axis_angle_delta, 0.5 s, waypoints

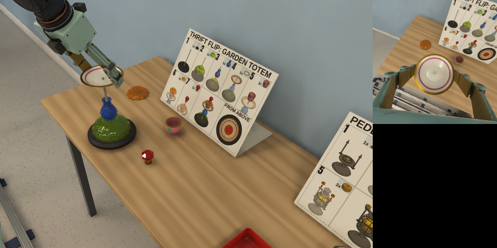R 802 373 249, 43 -11 -90, -25 -97 0, 128. Base. Camera 41 -187 807, 72 26 -64, 35 -94 1

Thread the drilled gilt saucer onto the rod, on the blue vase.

position: 0.1 0.0 -5.1; rotation: -0.01 -1.00 0.09 0.1; gripper: 11.8
base: 0.0 0.0 0.0
